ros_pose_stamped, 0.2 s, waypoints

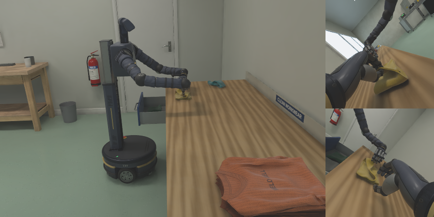R 536 -305 892, 2 51 -86, 4 86 51, 38, tips 15 21 124, 21 73 125, 4 73 125, -13 74 122, -28 76 109. L 519 -112 866, 0 -61 -80, 20 78 -59, 0, tips 16 -43 122, 20 -58 125, 4 -58 124, -12 -55 121, -27 -57 109. Base. Camera 479 -2319 1490, -5 94 -34, 100 4 -4
right_pose: {position: {x: 0.5358, y: -0.3047, z: 0.8924}, orientation: {x: 0.020, y: 0.964, z: 0.266, w: 0.003}}
right_gripper: {position: 0.0378}
right_thumb: {thumb_x: 0.0146, thumb_y: 0.0206, thumb_z: 0.1241}
right_index: {index_x: 0.0207, index_y: 0.0732, index_z: 0.1253}
right_middle: {middle_x: 0.0036, middle_y: 0.0735, middle_z: 0.1253}
right_ring: {ring_x: -0.0127, ring_y: 0.0740, ring_z: 0.1216}
right_little: {little_x: -0.0278, little_y: 0.0758, little_z: 0.1094}
left_pose: {position: {x: 0.5191, y: -0.1117, z: 0.8661}, orientation: {x: 0.095, y: 0.943, z: -0.318, w: 0.030}}
left_gripper: {position: 0.0000}
left_thumb: {thumb_x: 0.0155, thumb_y: -0.0432, thumb_z: 0.1220}
left_index: {index_x: 0.0205, index_y: -0.0584, index_z: 0.1246}
left_middle: {middle_x: 0.0039, middle_y: -0.0576, middle_z: 0.1241}
left_ring: {ring_x: -0.0122, ring_y: -0.0550, ring_z: 0.1214}
left_little: {little_x: -0.0272, little_y: -0.0573, little_z: 0.1093}
base: {forward: 0.0000, left: 0.0000, turn_left: 0.000}

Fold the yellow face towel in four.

right_pose: {position: {x: 0.5350, y: -0.3680, z: 0.9152}, orientation: {x: 0.021, y: 0.980, z: 0.196, w: 0.001}}
right_gripper: {position: 0.0379}
right_thumb: {thumb_x: 0.0148, thumb_y: 0.0211, thumb_z: 0.1241}
right_index: {index_x: 0.0207, index_y: 0.0733, index_z: 0.1253}
right_middle: {middle_x: 0.0037, middle_y: 0.0736, middle_z: 0.1253}
right_ring: {ring_x: -0.0127, ring_y: 0.0741, ring_z: 0.1216}
right_little: {little_x: -0.0278, little_y: 0.0760, little_z: 0.1094}
left_pose: {position: {x: 0.5120, y: -0.1450, z: 0.8723}, orientation: {x: 0.128, y: 0.972, z: -0.187, w: 0.058}}
left_thumb: {thumb_x: 0.0164, thumb_y: -0.0497, thumb_z: 0.1193}
left_index: {index_x: 0.0202, index_y: -0.0531, index_z: 0.1230}
left_middle: {middle_x: 0.0039, middle_y: -0.0572, middle_z: 0.1240}
left_ring: {ring_x: -0.0122, ring_y: -0.0559, ring_z: 0.1215}
